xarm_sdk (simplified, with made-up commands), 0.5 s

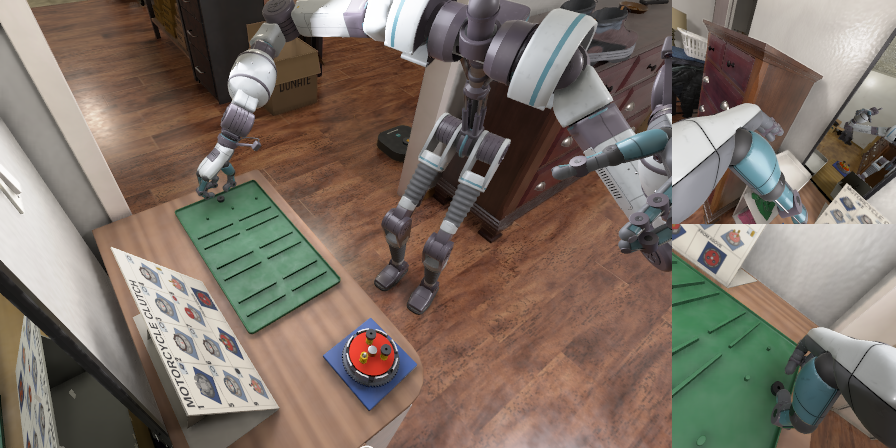R 650 -499 34, 3 0 -100, 99 -14 3, 17, tips 24 32 133, 26 84 135, 9 54 93. L 598 407 557, 67 -50 -54, -64 -76 -9, 119, tips 21 13 152, 30 -130 154, 6 -130 154. Base. Camera 1135 363 899, -54 -41 -73, -64 76 5
right.set_servo_cartesian([650.4, -499.1, 33.7, 178.5, -0.2, 81.9])
right.set_gripper_position(120)
right.move_thumb(24.3, 32.2, 132.9)
right.move_index(25.7, 84.3, 135.0)
right.move_middle(8.9, 54.4, 93.0)
left.set_servo_cartesian([598.3, 407.3, 557.4, -170.7, -56.6, -47.7])
left.set_gripper_position(850)
left.move_thumb(21.4, 13.5, 151.9)
left.move_index(29.9, -129.6, 153.6)
left.move_middle(5.8, -130.1, 154.5)
base.move(0.0, 0.0, 0.0)

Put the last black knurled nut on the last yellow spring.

right.set_servo_cartesian([650.6, -498.9, 19.8, 178.4, 0.1, 82.1])
right.set_gripper_position(117)
right.move_thumb(24.3, 32.5, 132.9)
right.move_index(25.1, 83.7, 134.7)
right.move_middle(8.9, 54.5, 92.7)
left.set_servo_cartesian([597.9, 407.5, 557.4, -170.7, -56.6, -47.7])
